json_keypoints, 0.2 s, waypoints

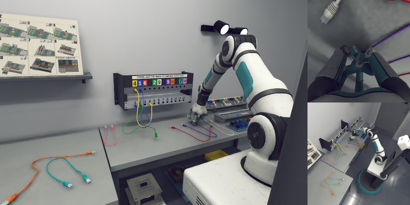R 686 -257 875, 26 0 -97, 1 100 0, 5, tips 0 -1 138, -14 4 115, 5 12 139, -7 15 136, 21 7 90. Base. Camera -142 447 1308, 87 -40 -27, -41 -91 2
{"arm": {"points": [654.7, -256.2, 991.1, 685.5, -268.9, 875.1, 685.7, -244.1, 875.1], "thumb": [0.0, -1.4, 138.1], "index": [-13.8, 4.2, 115.0], "middle": [5.3, 12.2, 138.7], "ring": [-7.1, 14.9, 136.3], "little": [20.6, 7.1, 89.8]}, "base": [0.0, 0.0, 0.000]}

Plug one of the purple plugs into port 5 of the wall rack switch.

{"arm": {"points": [654.9, -256.5, 989.2, 685.8, -267.7, 873.3, 686.0, -246.2, 873.2], "thumb": [0.0, 12.4, 126.0], "index": [-18.5, 5.7, 107.2], "middle": [0.3, 1.4, 130.6], "ring": [-6.1, 10.5, 134.6], "little": [20.0, 6.5, 93.6]}, "base": [-0.1, 0.1, 0.000]}
